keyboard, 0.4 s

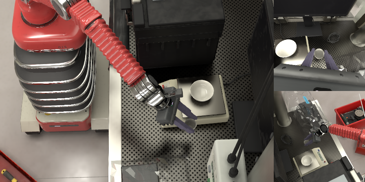R 143 1552 640, 61 78 -16, -26 0 -97, 43. Camera 1696, -3 89 45, 100 4 0

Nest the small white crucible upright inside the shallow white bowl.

> d26 r32 w76 x13
